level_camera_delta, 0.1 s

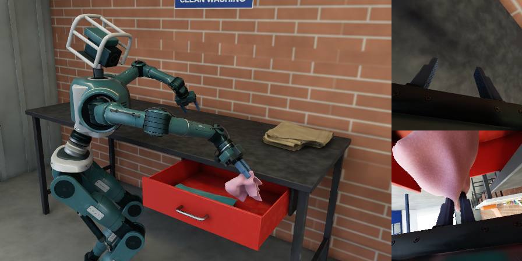R 219 542 1232, 63 63 -46, 58 1 81, 13. L -9 467 1972, 39 79 48, 92 -29 -26, 70. Base. Camera 1377, 1 29 96, 100 -3 0

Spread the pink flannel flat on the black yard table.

R493480510498496498494 L500500500 B500500500
